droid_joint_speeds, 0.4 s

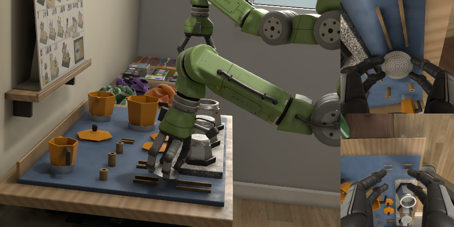R joints 35 -18 90 43 113 156 -102, 419 -431 1020, 0 1 -100, -100 -1 0, 45, tips 19 -30 147, 18 31 146, -18 30 147, -18 -30 146. L joints -9 -23 38 97 136 123 41, 441 151 875, 22 0 -98, 25 97 6, 54, tips 19 35 141, 18 -34 138, -18 -34 138, -18 35 139. Torso joints 764. Base. Camera 334 1328 1329, 8 -96 -26, -99 -11 8

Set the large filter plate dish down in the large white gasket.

[0.00, 0.01, 0.00, 0.00, 0.00, 0.00, 0.00, 0.64, 0.000, 0.000, 0.000, 0.000, 0.000, 0.000, 0.000, 0.000, 0.000, 0.000, 0.000, 0.000, -0.54, -0.05, 0.64, -0.24, -0.79, 1.02, -0.23, 0.70, 0.000, -0.007, -0.006, 0.000, 0.012, -0.008, 0.000, 0.011, -0.007, 0.000, -0.011, -0.007, 0.000, 0.000, 0.000, 0.000]
